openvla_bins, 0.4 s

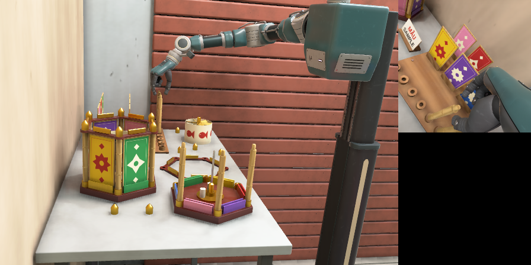R -165 -173 1695, -8 96 28, -84 9 -54, 22, tips 15 21 125, 15 73 126, 6 43 74, -10 40 66, -22 39 60. Base. Camera 514, 7 -96 -28

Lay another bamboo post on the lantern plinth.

127 137 130 128 130 128 35 128 133 128 129 123 128 128 128 128 128 128 128 128 128 128 128 128 128
